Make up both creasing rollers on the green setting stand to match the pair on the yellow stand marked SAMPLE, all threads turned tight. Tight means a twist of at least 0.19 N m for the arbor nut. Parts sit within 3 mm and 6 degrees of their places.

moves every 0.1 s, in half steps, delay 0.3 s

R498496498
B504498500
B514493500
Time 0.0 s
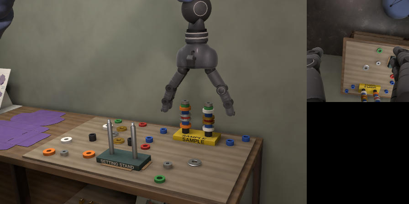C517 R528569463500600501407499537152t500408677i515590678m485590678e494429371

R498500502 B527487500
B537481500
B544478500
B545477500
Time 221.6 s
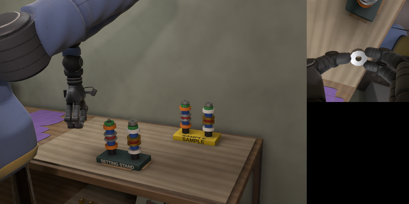C517 R419613558500600499504499400025t500475658i515523660m485523660e506467531

R529476490500414500500e520474466
R529478490500412500500e523474463
R527476491500412500500e522480465
R529478490500414500500e521480463
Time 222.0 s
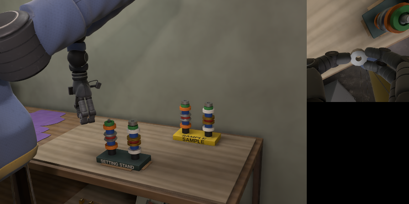C517 R426609556500600499564499423025t500475658i515523660m485523660e509461524

R531478490500414500500e525480460
R533478489500412500500t500508497m500491495e524480458
R535478489500414500500e526482456
R536478487500416500500e528484454
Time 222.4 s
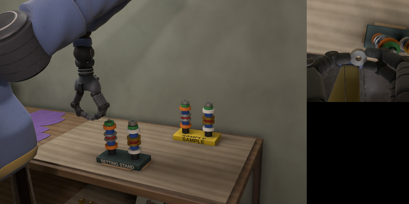C517 R433605554500600499598500479025t500475658i515523660m485523660e513456516

R540480486500416500500e529486451
R546484487500416500500e531490449
R546496487500424500500e540510453
R533512489500442500500e551550470
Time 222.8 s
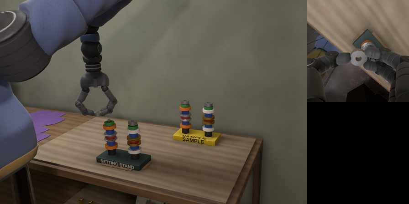C517 R442600552500600500591500542025t500475658i515522660m485522660e518452506

R519522492500462498500e549568488
R508514498500482498500e528544497
hold
hold
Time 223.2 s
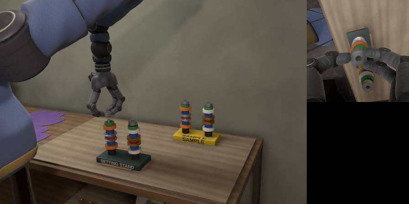C517 R450603549500600500563500578025t500475658i515522660m485522660e527459500

hold
hold
hold
hold
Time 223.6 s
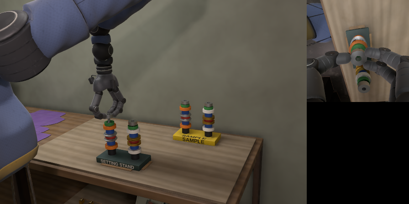C517 R450603550500600500561500579025t500475658i515522660m485522660e528461500

R498498498
R496498499502498500500
R496498499
R498498498500500500500
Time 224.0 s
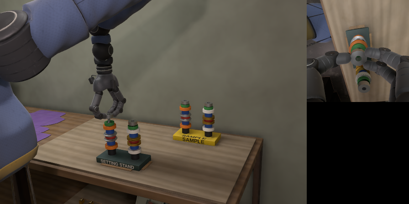C517 R450603550500600500562500579025t500475658i515522660m485522660e528461500

hold
R498500500e509514496
R496502503e514526499
R499504504e516532499
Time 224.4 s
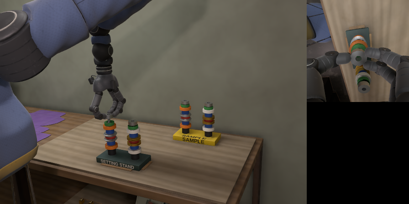C517 R450603549500600500561500579025t500475658i515522660m485522660e528461500

R498504502e518532497
R498502498e513524495
R497502495
R495502495500502500500
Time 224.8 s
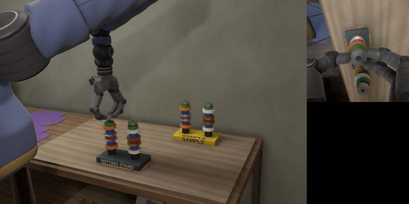C517 R451605550500600500561500579025t500475658i515522660m485522660e531466500

R493502497500508500500
R496498501500516500500
R496498501500524500500
R498498500500550500500
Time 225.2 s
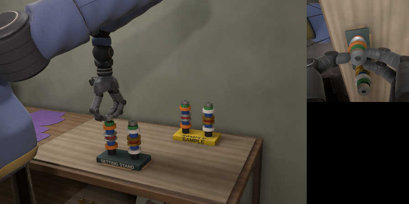C517 R450605550500600500563499577026t500474659i515522660m485522659e531467500

R498498500498578500500e504510497
R498498500498592500500
R498498500500596498500e507512496
R498498498500598500500e507514495
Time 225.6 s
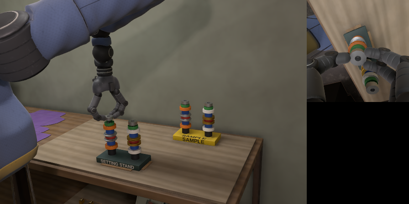C517 R450605550500600500587500550026t500474659i515522660m485522659e532469500

R498498498500596500500
R498498498498596500500e509512494
R498498498498596500500
R498498498500596500500e509514492
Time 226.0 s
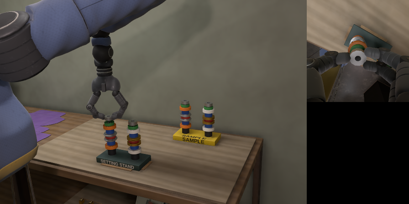C517 R450605550500600500598500480026t500474659i515522660m485522659e533471500

R498498498500594500500
R498498498500594500500e505514495
R498498498500594500500
R498498498500596500500e509514492
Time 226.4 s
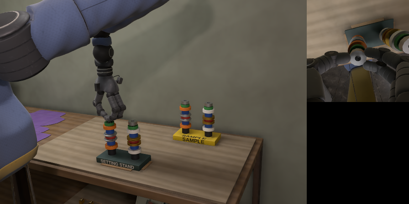C517 R450605550500600500560500420026t500474659i515522660m485522659e534473500

R498498498500596500500
R498498498500596498500e507510495
R498498498500596498500
R496498499500594500500e509510492
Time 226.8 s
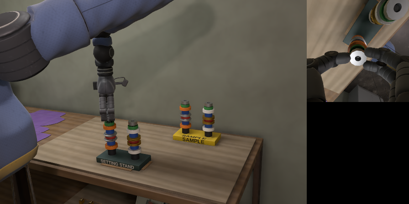C517 R450605550500600500493500400026t500474659i515522660m485522659e535474499

R498498498500594500500t500510496i500492495m500492497
R498498498500594500500e505512495
R496498499500594498500
R496498499500594498500e507512496
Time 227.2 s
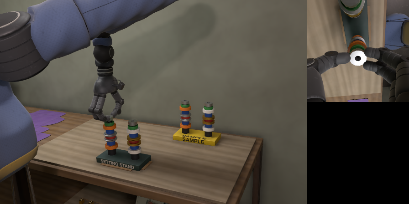C517 R450605550499600500428499430026t500474659i515522660m485522659e535476499

R496498499500594500500
R496498499500596500500e507508493
R496498499500594498500
R496498499500592498500e502508500
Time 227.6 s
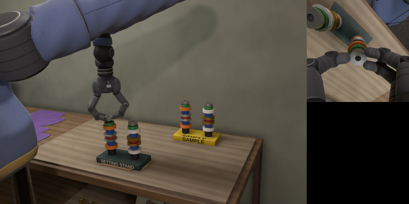C517 R450605550499600500400499495026t500474659i515522659m485522659e536478499

R496498499500588498500e500494498
R496498499500590500500e496494499
R496498499498592500500
R496498499498594500500e504508497
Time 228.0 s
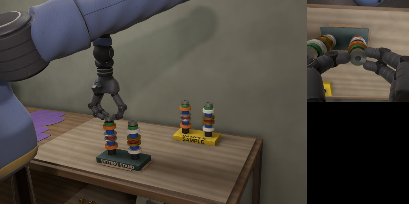C517 R450605550500600501420499560026t500474659i515522659m485522659e536477499

R496500501500594498500
R496500501500584498500
R496498501500570500500e505506495
R498498500498544500500
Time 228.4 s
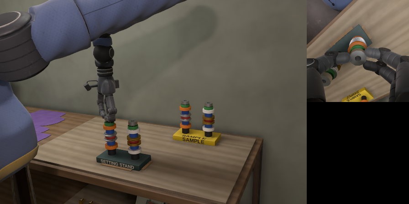C517 R450606550500600501479499598026t500474659i515522659m485522659e536478499

R496498501498518500500
hold
hold
Rt500508496i500494497m500495498
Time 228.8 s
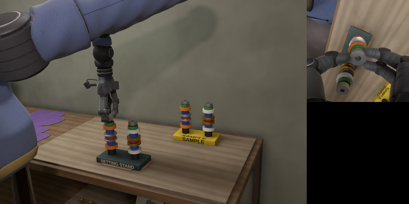C517 R450605550500600500514500599026t500474659i515522659m485522659e536478499

R498500498t500502499i500498499m500498499
R497500496500498500500t500499500i500501500m500501500
R497498496500494500500t500498500i500502500m500502500
R497498496500474500500t500496500i500504500m500504500
R497498496500452500500t500496500
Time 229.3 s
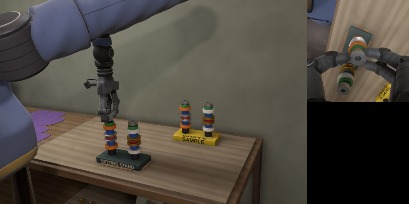C517 R450606550500600501514499599027t500473659i515523659m485523659e536478499

R500498498500430500500t500498500i500503500m500503500e503498493
R500498500500416500500i500501500
R498496500500410500500i500501500
R498498500500410500500m500501500e501498496
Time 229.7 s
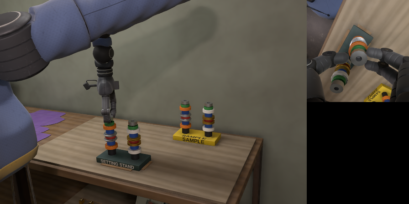C517 R451606550500600500481500598035t500469659i515527659m485526659e536478499

R498498500502408500500t500501500
R498498500502408500500i500501501e501496496
R498498500500408500500
R496496501500408500500e500496498
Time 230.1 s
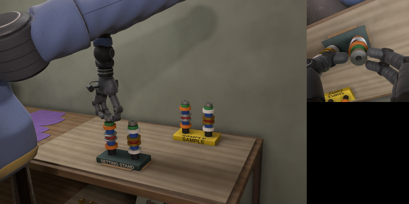C517 R451606550500600500423499564036t500469659i515527659m485528660e536477499

R496496501500408500500
R496496501500408500500e500496498
R496498501500408500500e500492498
R496498501502408500500
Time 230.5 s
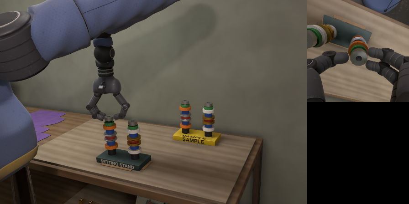C517 R451606550500600500400500499036t500470659i515528660m485528660e535475499

R496498499500410500500e502496498
R496498499500410500500
R496498499500410502500e499494496
R496498499500408502500
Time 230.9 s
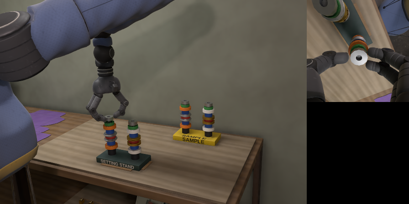C517 R451606551500600500424500435036t500470659i515528660m485528660e534473500

R496496499502408500500
R496496499502410500500e498494498
R496498499500408500500
R496498499500408500500e498494500
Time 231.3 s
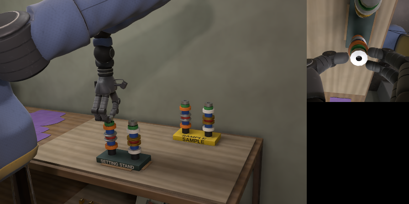C517 R450606551500600500482500402036t500470659i515528660m485528660e533472500

R495498497500408500500
R495496497500408500500e500494498
R495498497500410502500
R498498498500410502500e501496494
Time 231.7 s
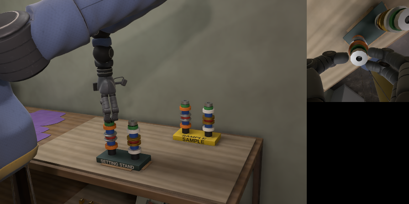C517 R450606551500600499550499413036t500470659i515528660m485528660e532470501

R497498496502410500500
R495496497502408500500e499492496
R495496497500410500500
R498496498500412500500t500505500i500496500m500496501e501496496
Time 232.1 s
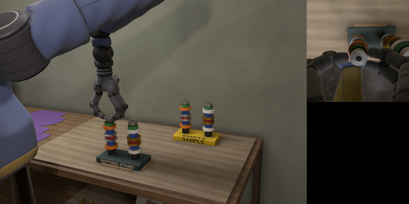C517 R450606550500600500594500465036t500470659i515528660m485528660e531468501

R500498498500424500500t500506500i500495500
R500498498500442500500i500495500m500495500
R498498498500468500500t500498500i500495500m500495500
R498498498500494500500t500501498i500498499m500498499
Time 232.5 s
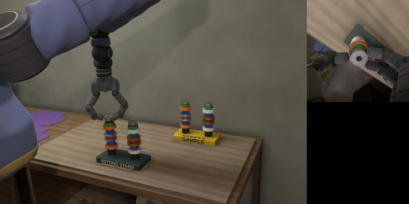C517 R450606550501600500596499528029t500474659i515525660m485525660e530466501

R496498499500522500500t500507496i500494497m500495497e505502495
R496498499500546500500t500513493i500491495m500492495
R496498499500568500500i500490495m500491495e507508495
R496496499500584500500t500513494i500489495m500489495
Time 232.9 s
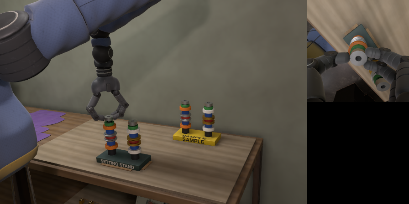C517 R450606550500600500594500535027t500474658i515523660m485523660e530466501

R496496501500590500500t500512495m500489496
R496496501500592500500e505514497
R496496501500592500500
R496498501500592500500t500511495e509512494
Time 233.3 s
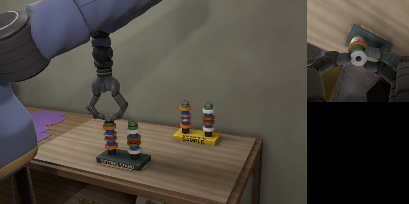C517 R450606550500600500597500477025t500475658i515523660m485523660e531468501

R496498501500592500500i500489495
R496498501500592500500t500510496m500490496e511512492
R498498500500590500500
R498498500500592500500
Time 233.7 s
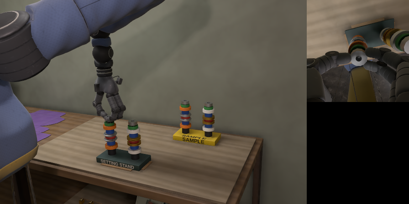C517 R450606550500600499560499420025t500476658i515523660m485523660e531469501

R498498500500592500500i500490496e510512490
R498498500502592498500t500509496
R498498500502590498500
R498498498500590500500e510514490
